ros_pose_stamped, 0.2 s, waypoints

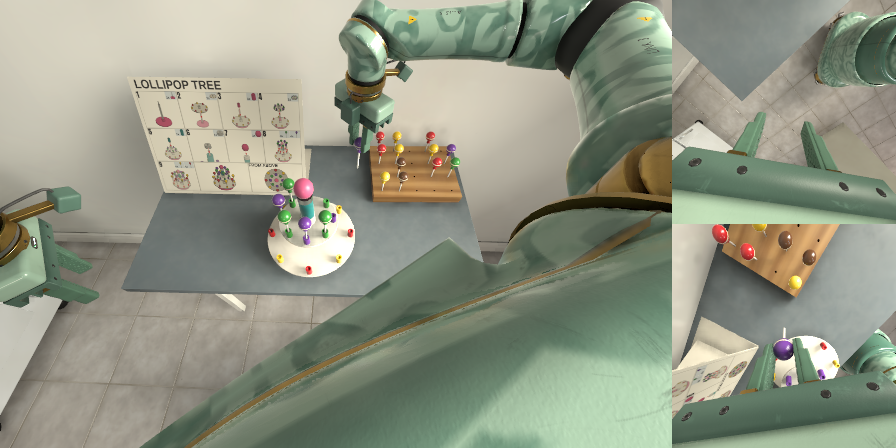R 450 -328 224, 1 -1 -100, -99 -17 -1, 24. L 432 219 233, 0 0 -100, -100 -2 0, 48. Base. Head -33 60. Camera 103 -37 638, 42 -28 -86, -55 -83 0
right_pose: {position: {x: 0.4497, y: -0.3278, z: 0.2245}, orientation: {x: 0.764, y: -0.645, z: 0.007, w: 0.002}}
right_gripper: {position: 0.0241}
left_pose: {position: {x: 0.4323, y: 0.2194, z: 0.2332}, orientation: {x: 0.715, y: -0.700, z: 0.000, w: 0.001}}
left_gripper: {position: 0.0480}
base: {forward: 0.0000, left: 0.0000, turn_left: 0.000}
head: {pan: -0.583, tilt: 1.040}

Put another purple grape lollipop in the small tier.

right_pose: {position: {x: 0.4485, y: -0.2668, z: 0.2250}, orientation: {x: 0.767, y: -0.642, z: 0.007, w: 0.002}}
right_gripper: {position: 0.0000}
base: {forward: 0.0000, left: -0.0001, turn_left: 0.000}
head: {pan: -0.580, tilt: 1.041}
